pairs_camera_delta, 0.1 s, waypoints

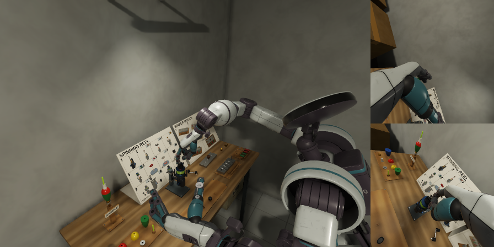R 37 194 1053, 20 88 43, -97 13 19, 0, tips 44 96 117, 40 136 149, 7 49 80. L -23 194 566, -14 -51 85, 96 -28 -1, 119, tips 21 14 152, 30 -130 154, 6 -130 154. Base. Camera 817, -3 -91 -41

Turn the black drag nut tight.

R: position x=+4 y=+0 z=+2 rotation rx=-0.4 ry=+0.0 rz=+0.2 thumb thumb_x=+0 thumb_y=+0 thumb_z=+0 index index_x=+0 index_y=+0 index_z=+0 middle middle_x=+0 middle_y=+0 middle_z=+1 | L: position x=+0 y=+0 z=+0 rotation rx=+0.1 ry=-0.3 rz=+0.6 thumb thumb_x=+0 thumb_y=+0 thumb_z=+0 index index_x=+0 index_y=+0 index_z=+0 middle middle_x=+0 middle_y=+0 middle_z=+0 | base forward=+0 left=+0 turn_left=+0.0
